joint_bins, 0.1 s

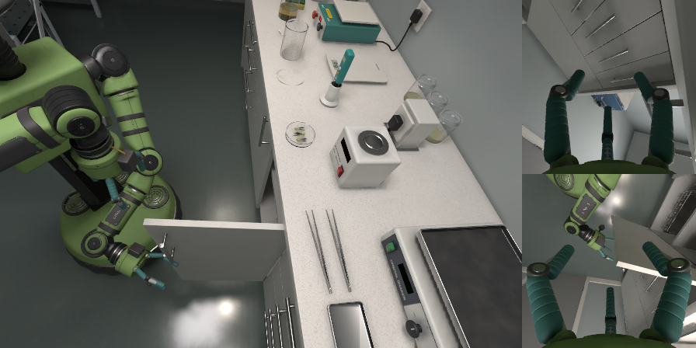R joints 120 14 -89 89 -61 98 -102, 413 3 960, 0 0 -100, 0 100 0, 102. L joints 42 -11 -89 60 -37 -91 104, 564 -62 650, 95 28 -15, -28 96 0, 80. Torso joints 529. Camera 798 -64 1514, -26 48 -84, 76 63 12

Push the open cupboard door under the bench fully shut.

128 128 128 128 128 128 128 255 126 131 129 137 128 119 123 199 128
